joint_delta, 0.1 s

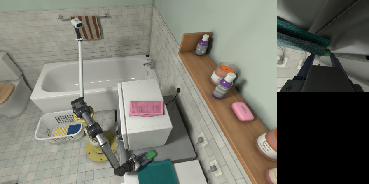R joints 55 60 17 46 70 70 53, 534 -396 876, 78 42 -46, -53 84 -14, 48. Camera 446 -668 1953, 4 64 -77, 100 -6 1

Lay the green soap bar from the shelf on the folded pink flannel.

R513472515529489499484497
